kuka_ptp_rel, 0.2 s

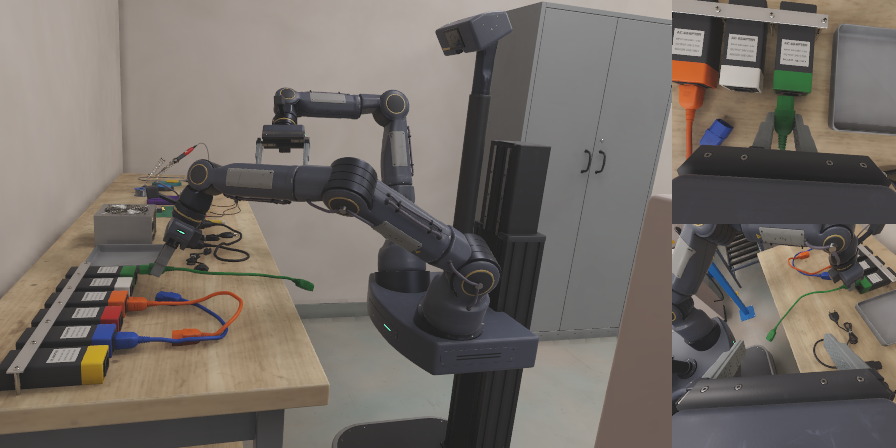R joints -1 3 -3 87 27 83 101, 423 -165 246, 14 72 -68, 97 -25 -7, 110. L joints -7 60 32 50 118 -65 39, 714 48 40, 46 1 -89, 0 -100 -1, 25. Torso joints 386. Camera 632 1135 411, -26 -94 -23, -96 25 7

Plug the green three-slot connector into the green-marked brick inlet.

L: PTP_REL {A1 -0.27, A2 1.29, A3 -0.41, A4 0.06, A5 -0.64, A6 1.05, A7 1.02}
L: GRIP(0.3)
